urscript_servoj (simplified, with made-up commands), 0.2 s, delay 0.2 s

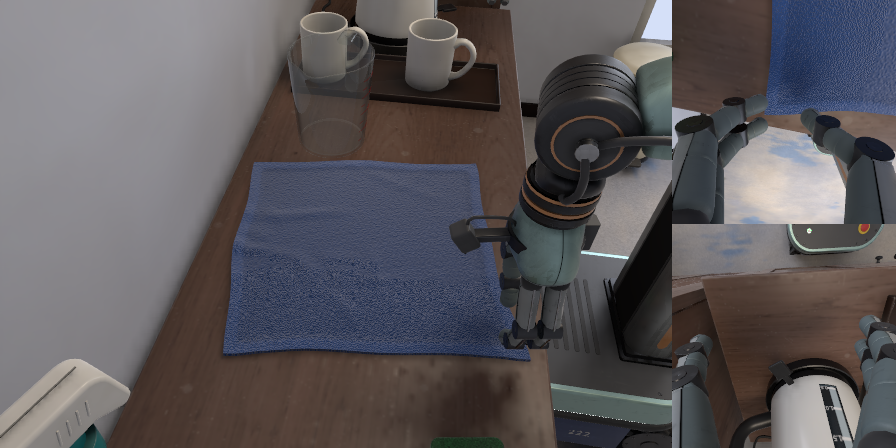R joints -14 0 124 0 -110 -90, 329 -237 906, 0 0 -100, 0 100 0, 126, tips 0 -75 146, 12 74 147, -12 74 147. L joints -23 57 99 53 -72 108, 324 496 856, 0 2 -100, 17 -99 -2, 29, tips 0 24 145, 12 -22 147, -12 -22 147. Torso joints 827. Camera 444 859 1323, 12 -70 -71, -99 -17 0
right: servoj([-0.2446, -0.0007, 2.1620, -0.0018, -1.9183, -1.5714])
right: rq_move(0)
right: set_thumb([0.000, -0.075, 0.146])
right: set_index([0.012, 0.074, 0.147])
right: set_middle([-0.012, 0.074, 0.147])
left: servoj([-0.4059, 0.9924, 1.7236, 0.9254, -1.2541, 1.8827])
left: rq_move(196)
left: set_thumb([0.000, 0.024, 0.145])
left: set_index([0.012, -0.022, 0.147])
left: set_middle([-0.012, -0.022, 0.147])
set_torso([0.827])

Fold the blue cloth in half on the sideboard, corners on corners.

left: servoj([-0.3903, 0.9574, 1.7046, 0.8989, -1.2618, 1.8629])
left: rq_move(195)
left: set_thumb([0.000, 0.023, 0.146])
left: set_index([0.012, -0.023, 0.147])
left: set_middle([-0.012, -0.023, 0.147])
